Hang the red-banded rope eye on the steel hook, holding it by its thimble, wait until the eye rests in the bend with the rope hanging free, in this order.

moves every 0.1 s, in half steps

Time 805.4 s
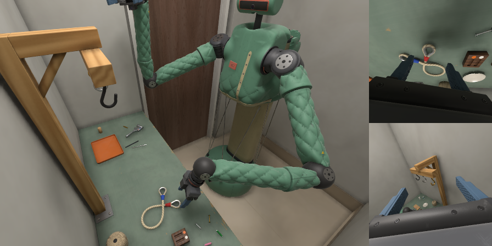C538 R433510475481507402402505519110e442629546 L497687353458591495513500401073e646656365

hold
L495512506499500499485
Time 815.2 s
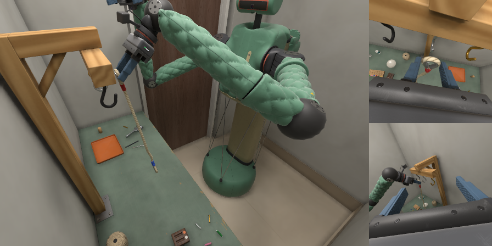C538 R432510475481507402402505519110e442629547 L450553377440571463448500585043e585570350

hold
hold
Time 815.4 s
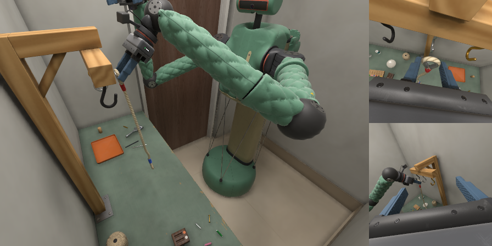C538 R432510475481507402402505519110e442629547 L450553377440571463448500585043e585570350

hold
L504496501
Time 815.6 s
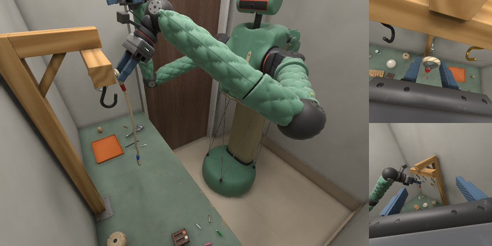C538 R432510475481507402402505519110e442629547 L450553377440571463448500585043e585570350

L506498500
hold
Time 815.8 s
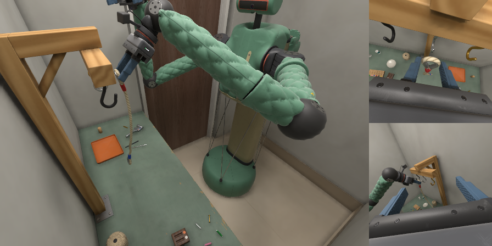C538 R432510475481507402402505519110e442629547 L450554377440571463448500585043e586570350

hold
hold
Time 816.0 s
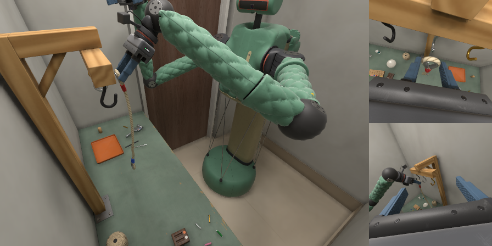C538 R432510475481507402402505519110e442629547 L450554377440571463448500585043e586570350

hold
L497496500
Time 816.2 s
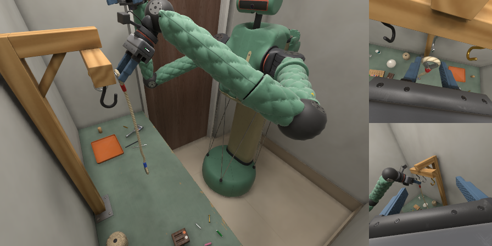C538 R432510475481507402402505519110e442629547 L450554377440571463448500585043e586570350

L494498497501500499500
L489498495
